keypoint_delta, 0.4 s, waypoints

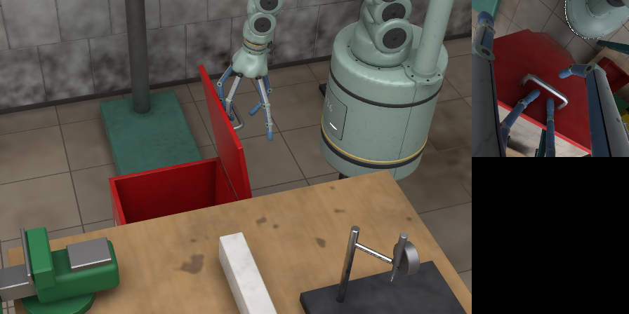R 49 1228 1490, -15 99 -5, 1 -5 -100, 182, tips 0 -139 171, 35 -11 192, 76 105 176, -16 22 193, -27 -9 193. Camera 2092, 2 68 73, 100 -3 0

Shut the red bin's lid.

R492525498482502488484492498i500500500m500500500r502498499l505502497
